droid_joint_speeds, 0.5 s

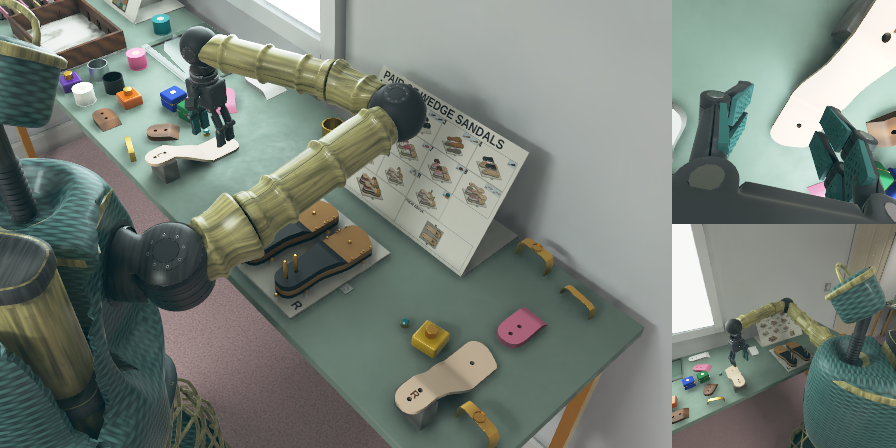R joints 107 49 83 121 -77 -90 102, 616 -154 102, 0 -1 -100, 52 85 -1, 71. Torso joints 474. Base. Camera -725 -578 1138, 71 7 -70, 9 -100 0

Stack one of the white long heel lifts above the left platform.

[0.00, 0.00, 0.00, 0.00, 0.00, 0.00, 0.00, 0.37, 0.000, 0.004, 0.000, 0.036]
